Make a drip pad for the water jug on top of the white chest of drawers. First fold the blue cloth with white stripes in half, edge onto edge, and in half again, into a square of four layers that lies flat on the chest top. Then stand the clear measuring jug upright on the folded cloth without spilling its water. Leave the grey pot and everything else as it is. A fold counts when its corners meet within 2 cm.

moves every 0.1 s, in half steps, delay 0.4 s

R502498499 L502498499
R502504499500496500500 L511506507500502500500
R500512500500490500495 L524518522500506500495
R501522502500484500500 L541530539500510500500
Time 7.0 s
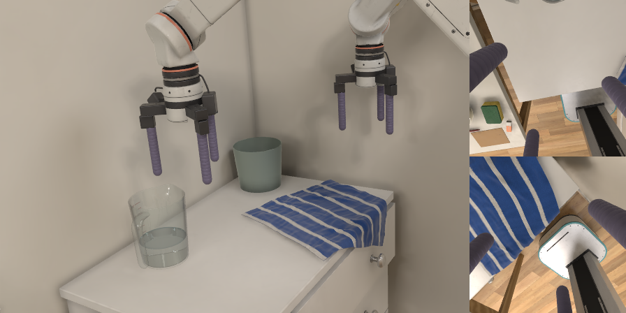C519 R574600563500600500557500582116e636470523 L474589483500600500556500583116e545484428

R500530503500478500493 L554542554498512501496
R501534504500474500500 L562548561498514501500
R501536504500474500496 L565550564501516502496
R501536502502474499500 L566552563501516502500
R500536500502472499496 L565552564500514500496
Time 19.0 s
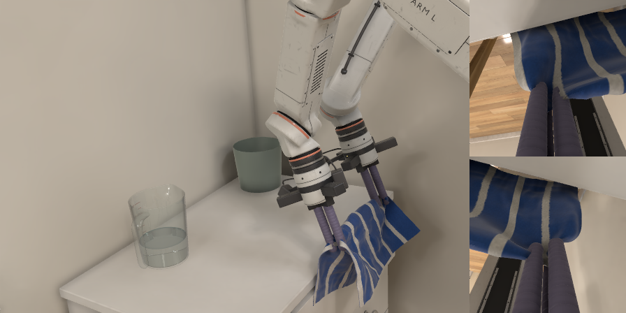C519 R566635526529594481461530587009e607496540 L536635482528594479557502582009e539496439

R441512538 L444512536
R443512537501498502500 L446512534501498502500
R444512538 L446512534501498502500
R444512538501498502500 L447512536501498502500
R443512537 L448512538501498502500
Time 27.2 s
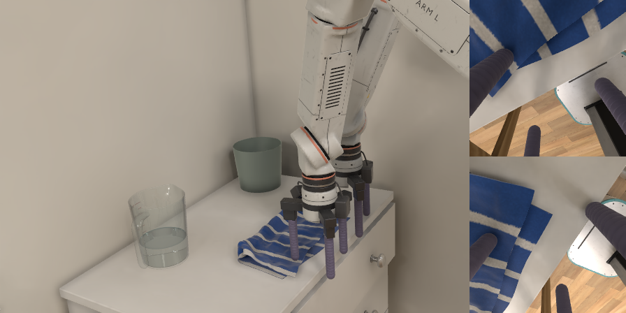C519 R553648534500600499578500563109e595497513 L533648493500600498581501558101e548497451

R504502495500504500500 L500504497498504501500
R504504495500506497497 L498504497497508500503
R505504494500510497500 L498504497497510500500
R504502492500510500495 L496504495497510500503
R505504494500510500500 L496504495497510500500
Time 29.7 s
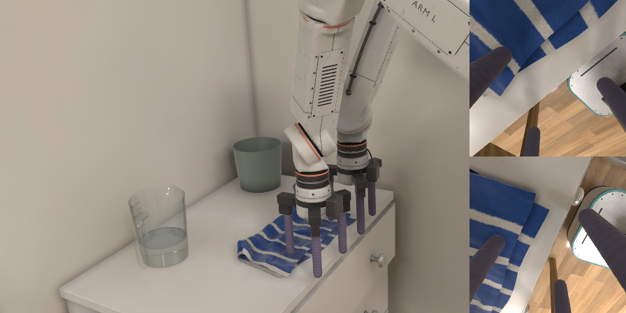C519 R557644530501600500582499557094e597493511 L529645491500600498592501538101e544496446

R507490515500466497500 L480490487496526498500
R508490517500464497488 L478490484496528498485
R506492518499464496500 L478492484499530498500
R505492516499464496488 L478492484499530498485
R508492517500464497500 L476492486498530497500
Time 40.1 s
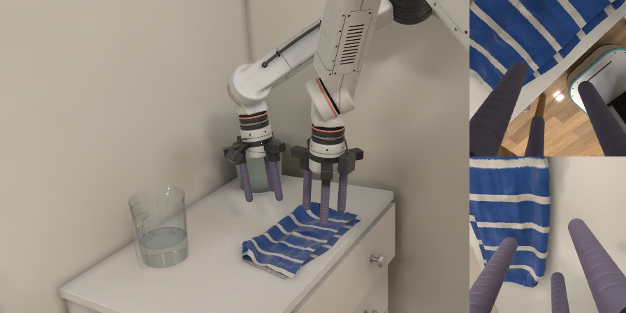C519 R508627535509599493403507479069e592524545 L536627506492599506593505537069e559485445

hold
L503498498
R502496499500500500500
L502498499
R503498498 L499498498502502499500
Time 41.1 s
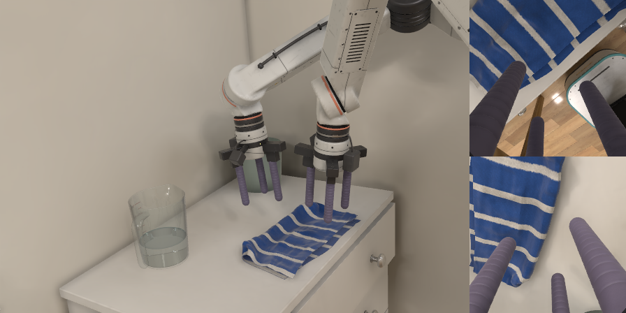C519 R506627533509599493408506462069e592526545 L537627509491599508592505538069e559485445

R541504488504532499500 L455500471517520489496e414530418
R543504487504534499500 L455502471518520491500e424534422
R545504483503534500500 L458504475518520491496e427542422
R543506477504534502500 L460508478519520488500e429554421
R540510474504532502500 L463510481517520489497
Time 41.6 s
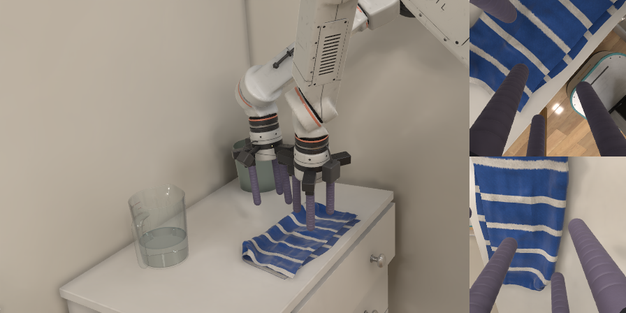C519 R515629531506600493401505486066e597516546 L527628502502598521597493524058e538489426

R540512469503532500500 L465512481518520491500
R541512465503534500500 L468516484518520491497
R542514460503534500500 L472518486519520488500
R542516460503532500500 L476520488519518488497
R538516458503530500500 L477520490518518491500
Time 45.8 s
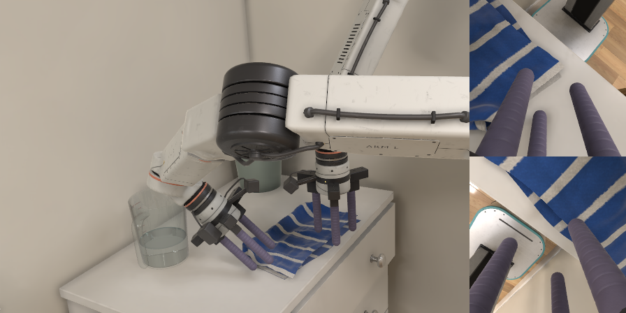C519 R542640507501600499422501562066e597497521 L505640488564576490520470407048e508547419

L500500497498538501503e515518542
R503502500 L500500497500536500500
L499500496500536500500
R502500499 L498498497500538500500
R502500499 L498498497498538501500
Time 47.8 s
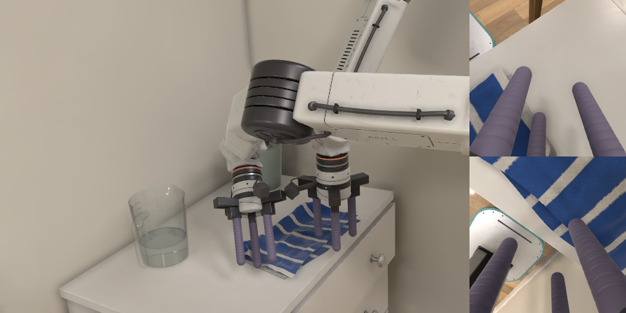C519 R542644508500600500422500562066e595498521 L499642486498577436410470467054e515549440

R502504499 L498500504500536500500
R502504499 L498502504501536502500e492518486
R503510500 L498504504500528503500
R502516499 L502510506500516500500
R502514499 L505510506500506500500
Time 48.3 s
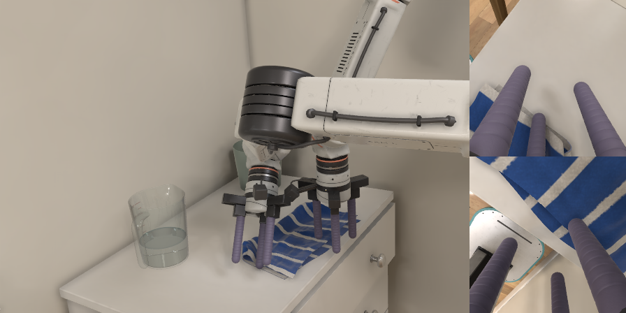C519 R541645508500600500422500562066e595499520 L497642487476577440404471501057e513551436

hold
L503498500
hold
hold
hold
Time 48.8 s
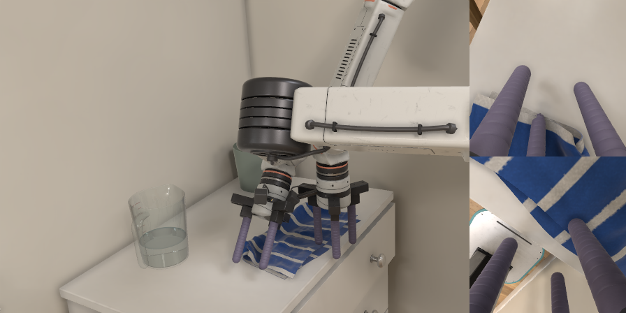C519 R541648508500600500422500562065e593501520 L497644489466576446406470518057e512554435

L500490497503498498500
L499482493506492495500
L495474486512486493500
L495468484517482489500
L495464486522480486500e480492442
L499462493525480483500e481498439
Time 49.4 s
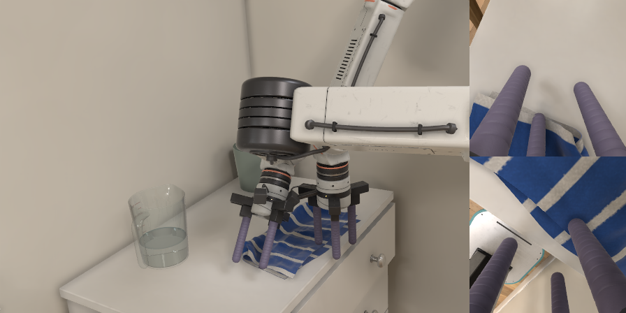C519 R541648508500600500422500562066e593501520 L497643488468578447405472514057e512552432

L502464499528478478500
R506512501501500494500 L503476500530476474500
L505496496527476476500
R503500500 L506498498524478482500
L507496502522478483500
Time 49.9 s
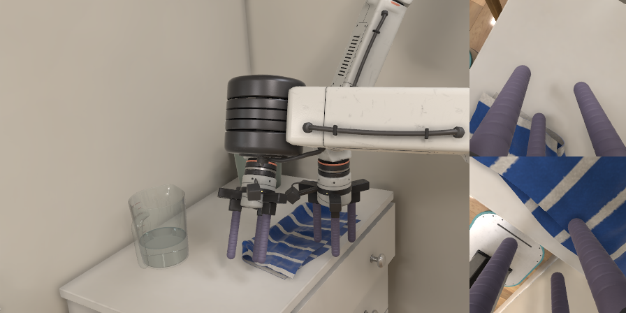C519 R541648508499600499421500562066e593501520 L495636485484589457403478491057e507549419

L509496505522476483500
L509500505523476484500
L509500505522476486500e496526452
L508500507522476486500
L507502509522476486500
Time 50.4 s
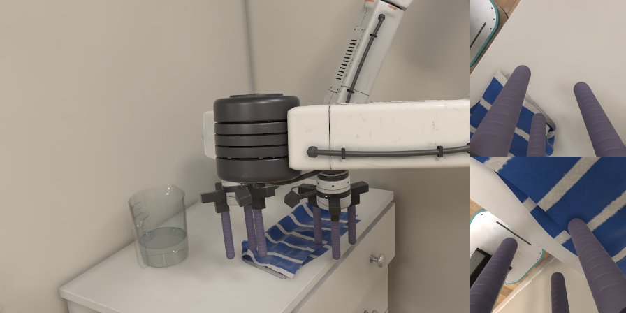C519 R541648508500600500421500562066e593501520 L496635485508597478406501467057e505552404

L509502511523478487500
L510504510523478487500
L509502511523476484500
L510504513523476484500
L508506514522476486500
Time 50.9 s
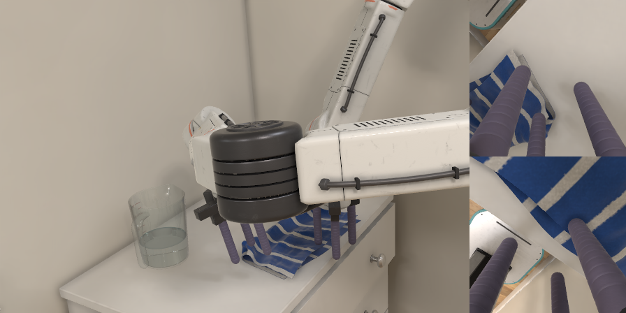C519 R541648508500600500421500562066e593501520 L498636487524597503417522449057e505557390

L508504514522476486500
L509504515523476487500e512534460
L509504515523478487500
L507504512520480487500
L506502511519480488500
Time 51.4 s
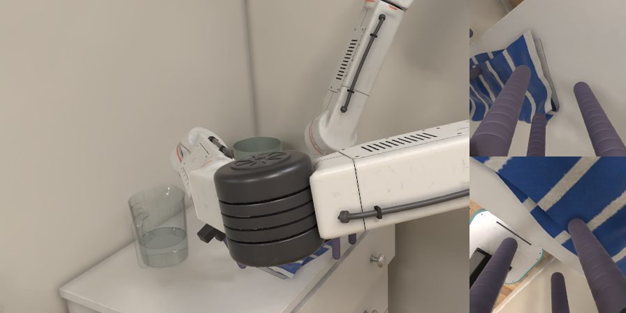C519 R541648508500600500421500562066e593501520 L500637491533590530435545438057e507563379

L506502508515484491500
L504500505511490494500
L504498505
hold
hold
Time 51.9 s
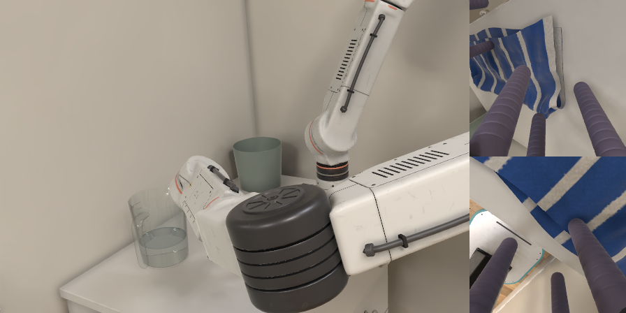C519 R541648508500600500421500562066e593501520 L501639494535578552453562437057e510570369

hold
L505508504
L511516507
L513520510
L511518511
L507514509
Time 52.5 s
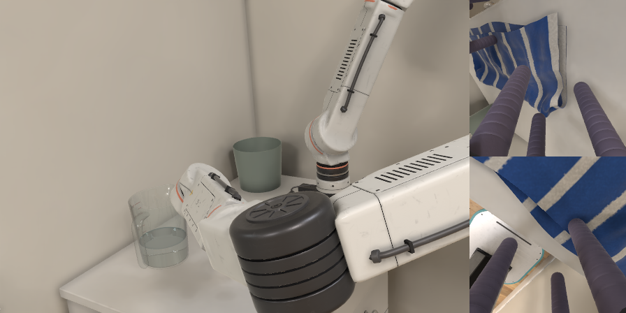C519 R541648508500600500421500562066e593501520 L501639494534577554455564438057e510570369

L505510506500502500500
L505504504500508500500
L507500502500516500503
L509500505500520500500
L508500504500520500505
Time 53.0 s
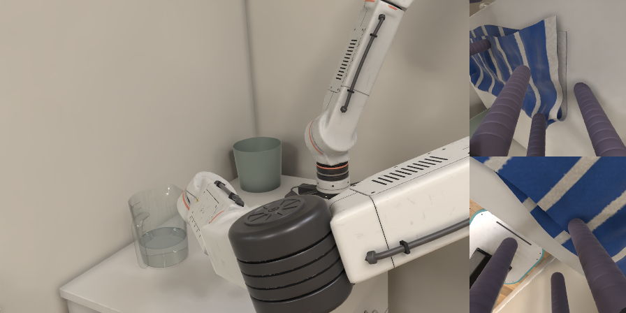C519 R541648508500600500421500562066e593501520 L503644497535577554455564438057e510572371

L508500504501520502500
L508500504501520502500
L506500505498516501500
L505500504498512501500e499512521
L504500502
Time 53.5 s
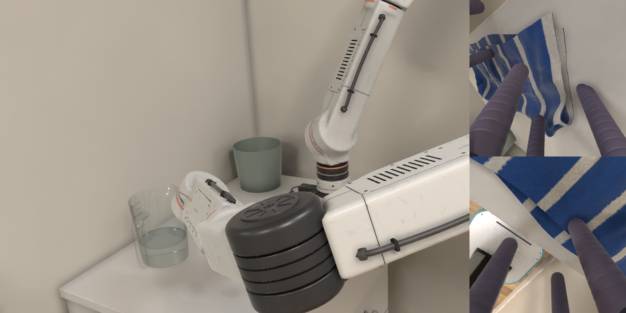C519 R541648508500600500421500562066e593501520 L505644498543576548446565446063e509573377

hold
hold
L501500502501500502506
L501500504501500502511
L499498506
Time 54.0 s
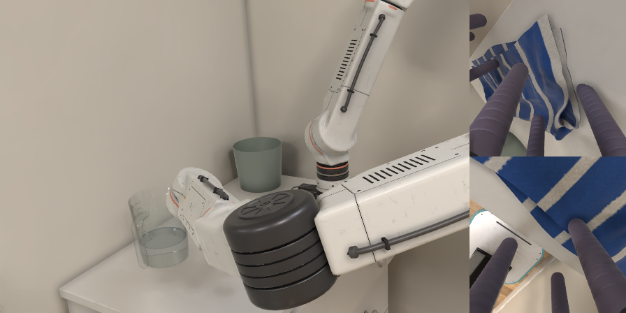C519 R541648508500600500421500562066e593501520 L506644498548577543440564452063e508575381

L499502506500498500507
L499500506
L499502506500498500507
L498500507
L499502506501498502507
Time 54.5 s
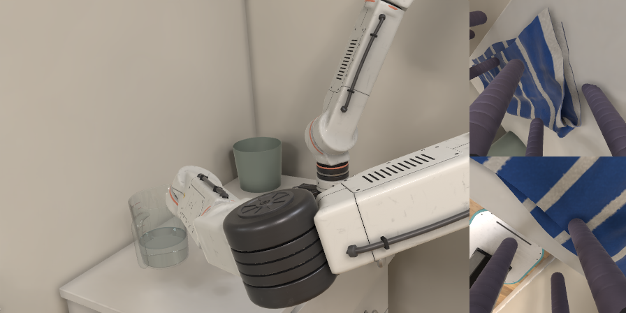C519 R541648508500600500421500562066e593501520 L505644500548576543440564452080e508575382

L501500507501498502500
L501502504498498501506
L501500507
L499500506501498502504
L499500506
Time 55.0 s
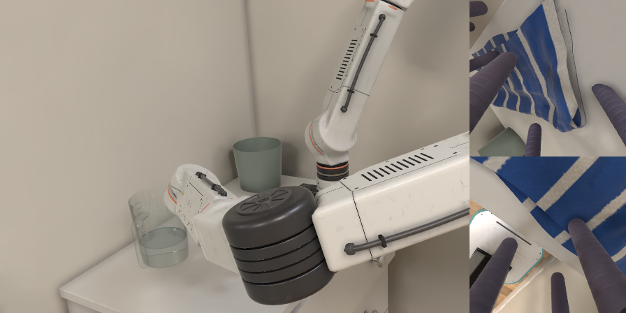C519 R541648508500600500421500562066e593501520 L504643501548576544442565451093e508574383

hold
hold
hold
L500502503501494502500
L496502501501488502496
L493502498501482502500
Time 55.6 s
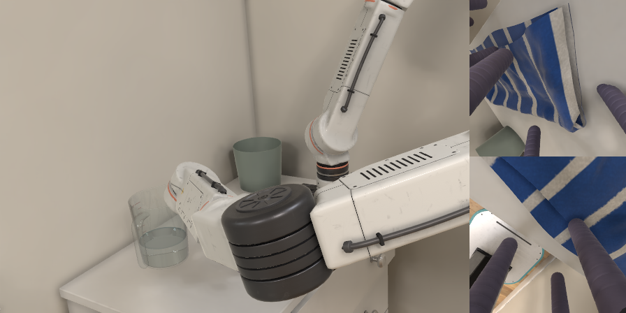C519 R541648508500600500421500562066e593501520 L504643502547577544442564450102e508574384

L492502496501478502494
L492502493501474502500
L492502493501474502500
L492502493501476502500
L492500493501478502500
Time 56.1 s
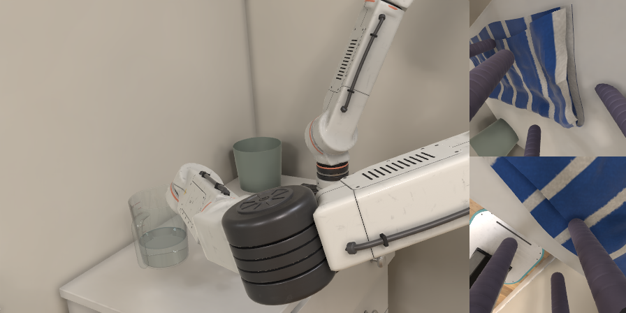C519 R541648508500600500421500562066e593501520 L502643502541577550449564443096e508573380

L496496495
L498492494501496502500
L497480492
L494470489
L493468488
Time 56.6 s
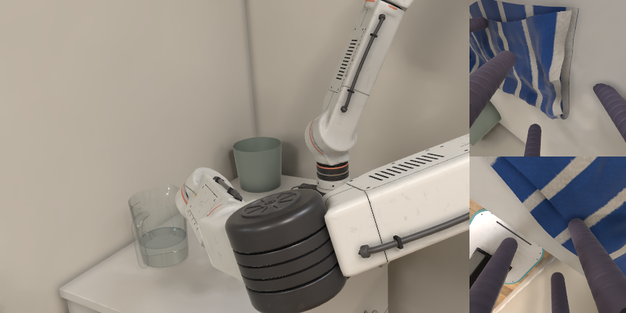C519 R541648508500600500421500562066e593501521 L500643500530577557461564434096e509571373

L494472489e503498490
L498484494
hold
hold
hold
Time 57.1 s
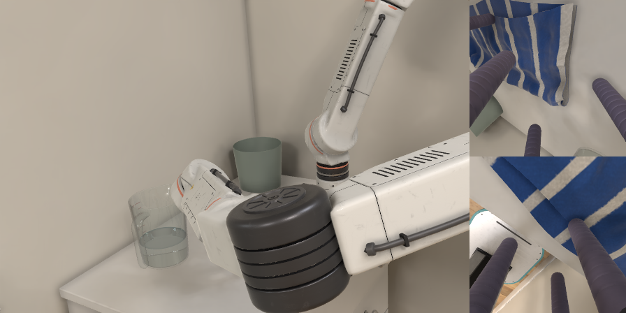C519 R541648508500600500421500562066e593501521 L497636497529577557461564434096e510569369

R503498500 L502494506497492500497
R503496500 L501492514492486499495
R503492500 L502490522488478497500
R503488500 L500488526485472497497
R502488499 L500486526482470496500
R502488499 L501486527482470496497
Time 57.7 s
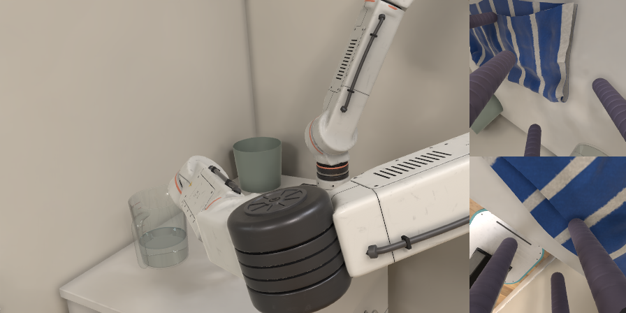C519 R541648508500600500421500562066e593501521 L497635498527577557464563432094e509568370

R501488502 L499488528480468498500
R503488500 L499488528480468497500e489476554
R503488500 L502488529482468496500e492480555
R501488502e501500512 L504490528482468496495
R500490500 L506492531482468496500
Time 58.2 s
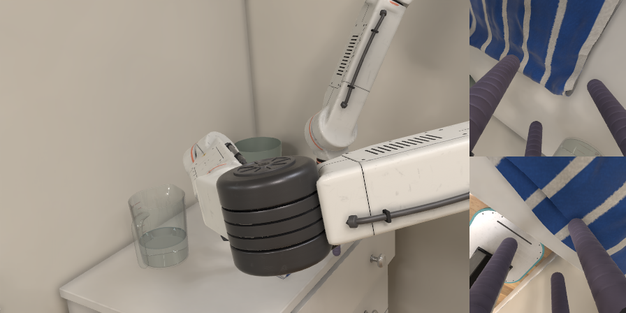C519 R541645508500600500421500562066e595499521 L497633505516585550487552416085e506559380

R503492500500502500500 L507498532482468496500
R501488502 L507492532482468496500
R502490499 L510496530482470496496
R502490499501500502500 L510498530483472498500
R502492499501502502503 L512502531483474498500
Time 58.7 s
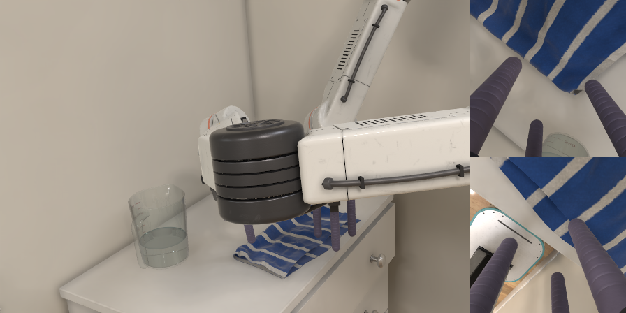C519 R541643508500600500421500562066e596498522 L497631514506592538516536408080e505553395

R502494499 L512502531485474497500
R500492500 L513502530486474498497
R500492500501502502500 L514504532485474497500
R500492500 L515504536482472496500
R500492500 L515504536483470498500e528500582
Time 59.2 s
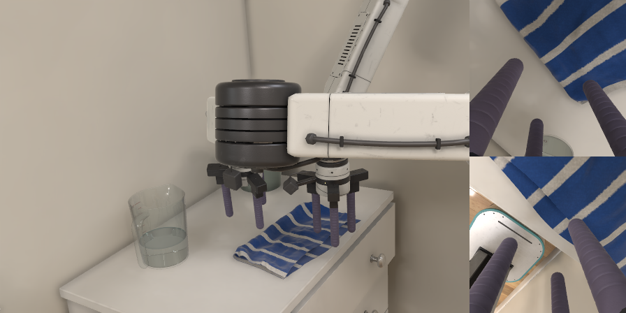C519 R541641507500600500422499563066e597496521 L499631522501597523542520412076e507545414

R500492500501502502500 L517504535485472497497e529506574
R502492499 L516504528486476498500e529508566
R502494499 L514502525489480499500
R502496499 L510500520492486499500
R502496499 L507500512494490499500
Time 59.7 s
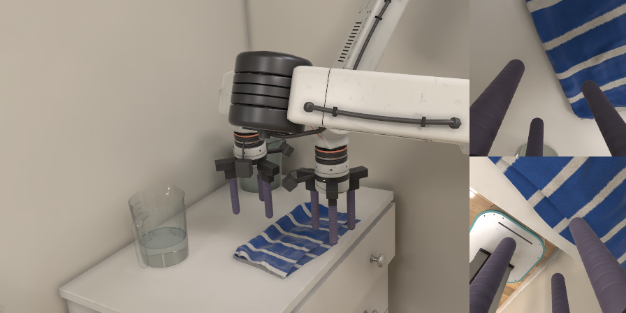C519 R540639508499600501423498564069e598495519 L502633532501600507566505425070e513543434

L504500505497494500500
L503498500
hold
hold
hold
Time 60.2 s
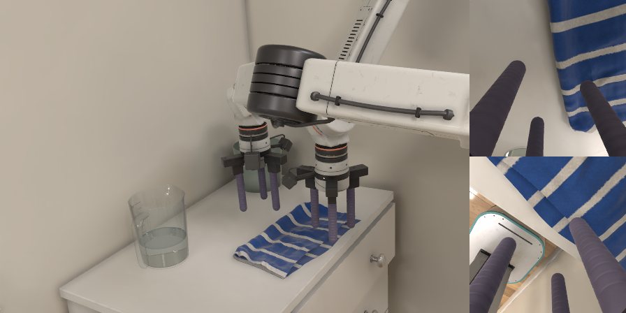C519 R540638507498600501423498564069e598494519 L505634537502600498576497435070e518544444

hold
L500498497
hold
L500498497
hold
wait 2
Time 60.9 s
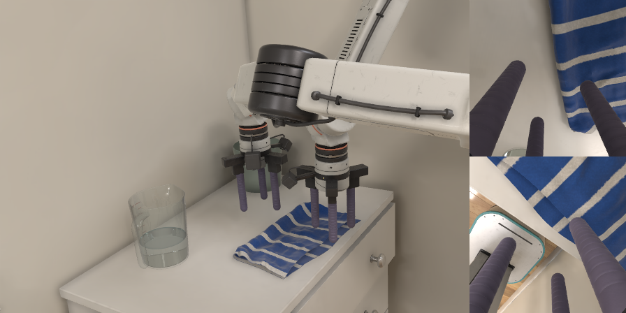C519 R540638507498600502423498564069e598494519 L505634537502600498576497436070e518544444

L502512499
L503524498
L506528498
L506526498
L508526494
L511524491e498520497
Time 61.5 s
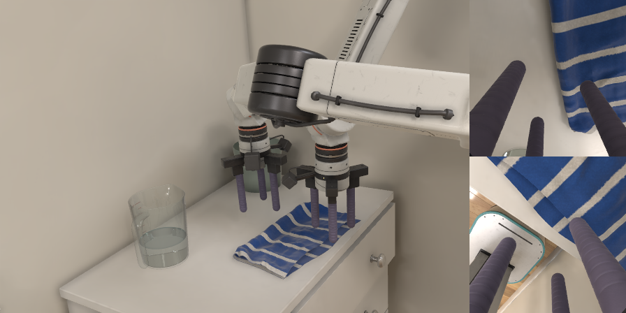C519 R540638507498600502423498564069e598494519 L504636537502600498576497436070e518545444

L513524490e498518497
L514522489e498516497
L514518489
L510514490
L506504495
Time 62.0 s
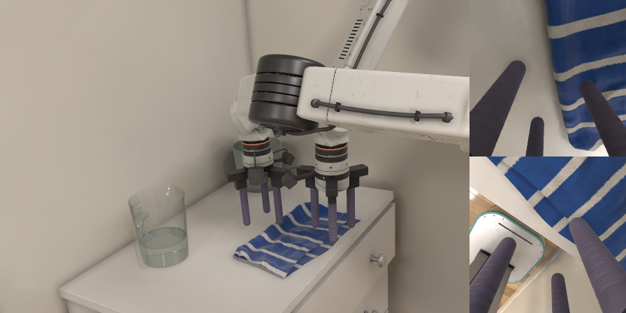C519 R540638507498600502423498564069e598494519 L506643536502600498576497436070e517549444

hold
hold
hold
hold
R500498503501502502500 L503482500501500502500
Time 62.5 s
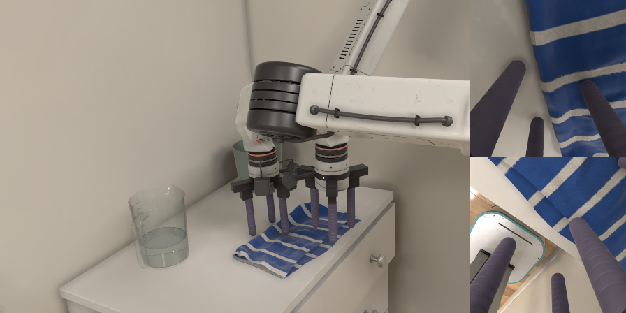C519 R540638507498600502423498564069e598495519 L508648534502600498576497436070e517550443

R498500507502502503500 L504466502
R499500506502500503500 L501462504501500502500
R499500506502500503500 L495470509
R498502507 L484482515
R495504506 L476494521
R495504506 L473502524
R495502506 L476506521e515530526
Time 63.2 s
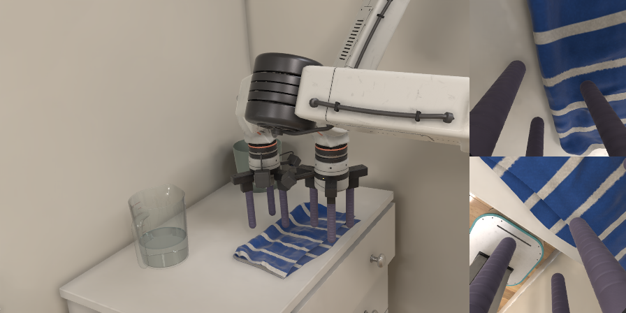C519 R540638509497600503424496565069e598494518 L508641535501600499576499436070e517546443

R494504505 L490516510e509532518
R494506505 L505526496
R496506505 L518526484
R495504504 L524518479
R498504501 L524512479
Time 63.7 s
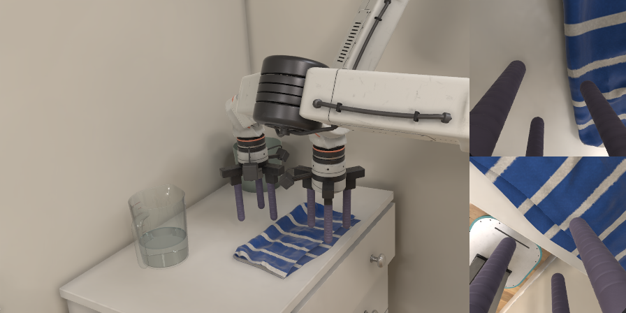C519 R538639511496600503424495565069e597496519 L502641541502600499577498436070e520551448

R498502501 L518506484
L511502491
hold
L502498499
hold
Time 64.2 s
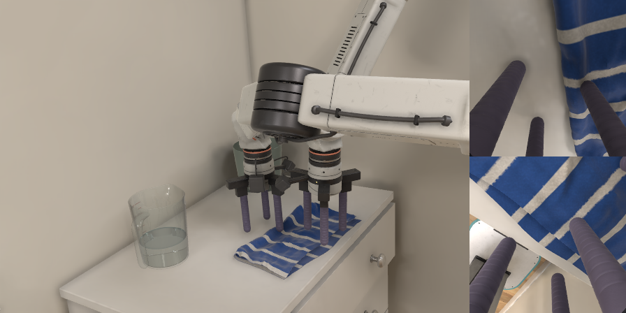C519 R536641512496600503424495565069e596498519 L506647536501600499576499436070e518550445

R503500498
R506506495500498503500 L502498499500500503500
R509514495
R509520495 L502498499501500502500
R506520495 L502500499502502503500
R505516496
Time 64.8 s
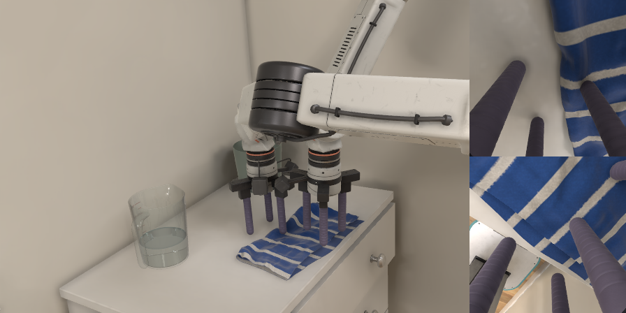C519 R536642512496600503424495565069e595498519 L507648536501600499576499436070e518550445

R503510498
R504506499
hold
R505500496
R505500494
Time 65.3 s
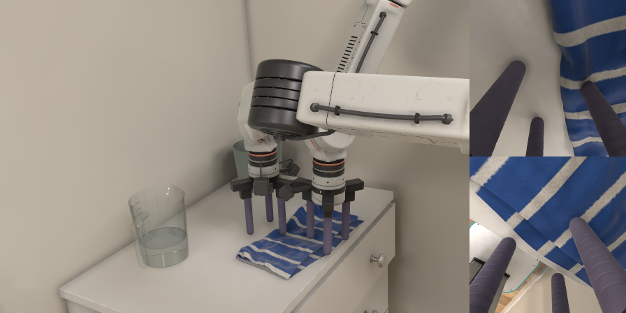C519 R538647511495600503424494564069e593500518 L507648536499600500576501435070e517549444

R505498491
R507498489
R510498490
R510498490
R508498491
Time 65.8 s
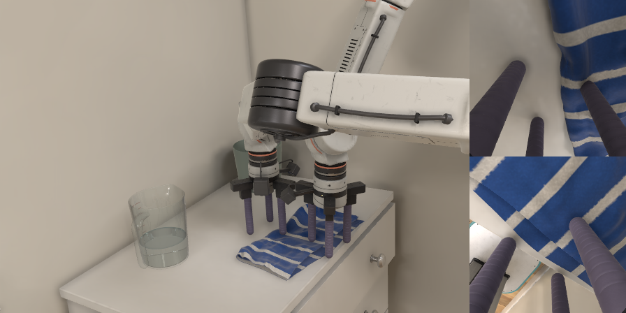C519 R538648510495600503424494564069e593500517 L507648536499600500576501435070e517549444

R506498495
R505498496
hold
hold
hold
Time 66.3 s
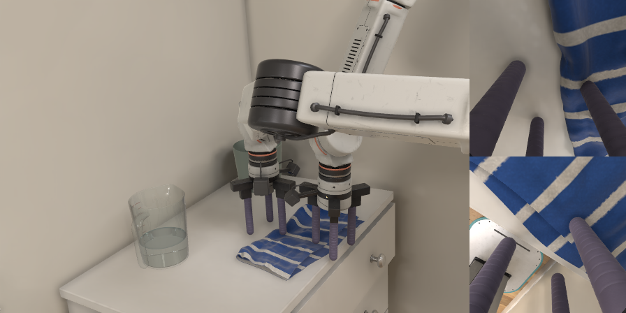C519 R540648507495600503424494564069e593499515 L507648536499600500576501435070e517549444

R501490502500500497500 L502500499502498499500
R498482504
R492484509 L502502499
R488490514 L503504500
R489500516
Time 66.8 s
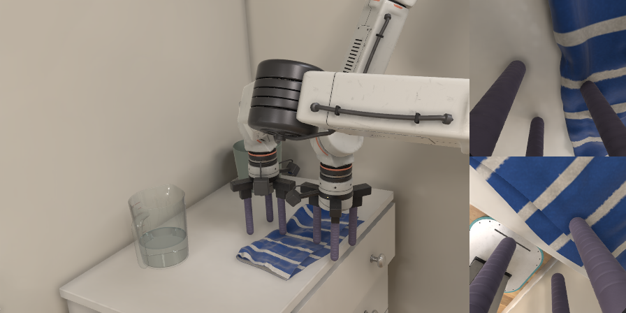C519 R540647507496600503424495564069e593499515 L507648536499600500576501435070e517550444

R493508513
R496510508
R500510503
R502508499
R502504499
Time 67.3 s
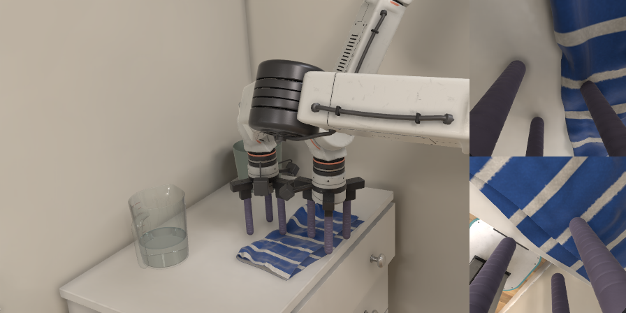C519 R538646511496600503424495564069e593500518 L507648536499600500577501436070e518550444

R502502499
hold
hold
R503500498
R506500495
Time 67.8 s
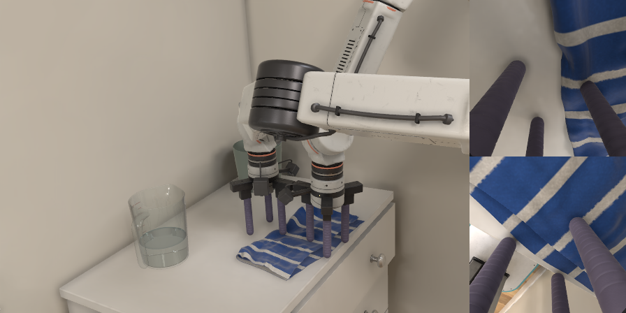C519 R537648511496600503424495564069e592502518 L507648536499600500577501436070e518550444

R507500492
R508500491
R508500491
R508500491
R508500491
R509500493
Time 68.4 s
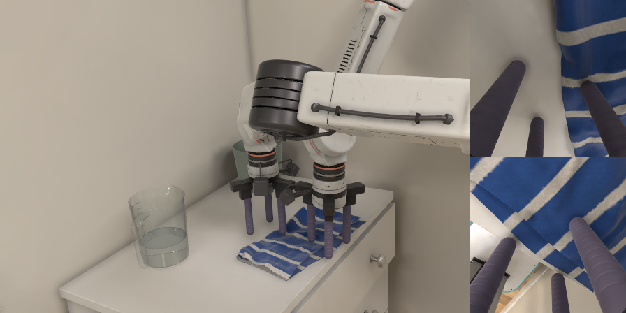C519 R538648510496600503424495564069e592501517 L507648536499600500577500436070e518550444

R508500494
R506500495
hold
R502500499
hold
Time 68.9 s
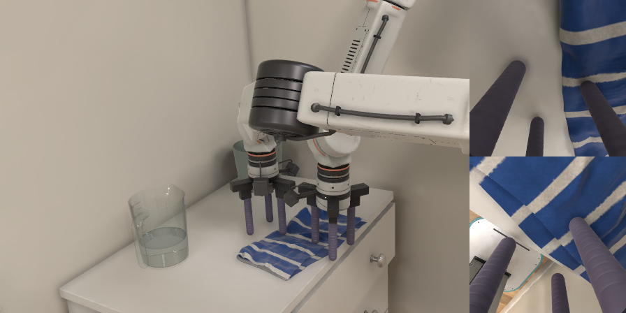C519 R540648508496600504424495564069e592500515 L507648536499600500577500436070e518550444

hold
L503486500
L501472502502502499500e499494498
L495466506502504499500e500502503
L491474512500504500500
L485488519500504500500
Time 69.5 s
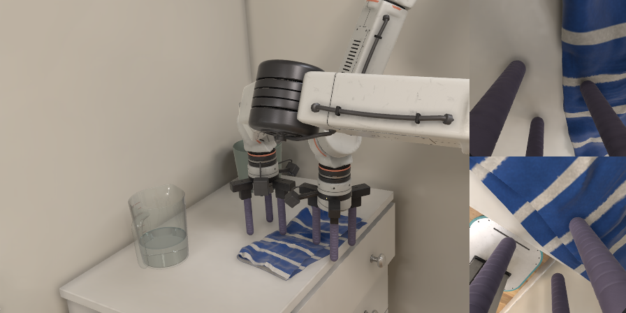C519 R540648507496600504424495564069e592500515 L507647536500600500577500436070e518549444

L481498525500506500500
L491514517
L501524507501502502500
L512522493
L519510483
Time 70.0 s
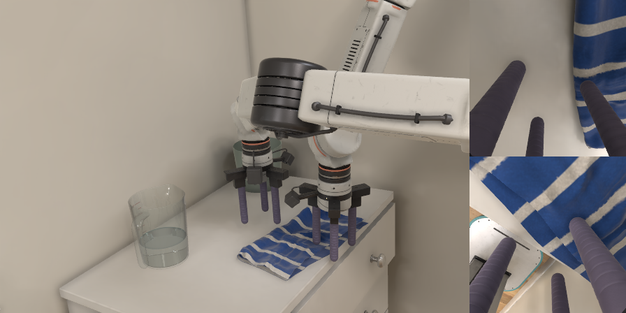C519 R540648507496600504424495564069e592500515 L503643540500600500574500432070e519550447

L523502480
L521500481
L513498490
hold
hold
